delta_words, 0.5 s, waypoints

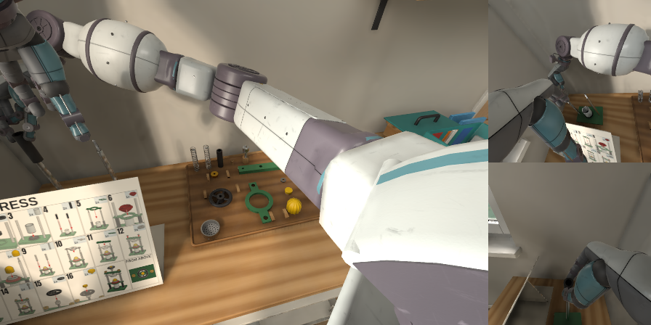R -545 303 445, 3 87 -49, -100 1 -4, 6, tips 21 39 152, 24 76 154, 9 56 79. L -303 183 322, 1 100 0, 78 0 -62, 119, tips 22 14 152, 30 -130 154, 6 -130 154. Base. Head -52 42. Camera 638, 0 66 75, 100 0 0

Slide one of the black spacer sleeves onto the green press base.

R down 3 tipaway 0 close 6t504516496i503483494m500500500 L right 0 B500500500
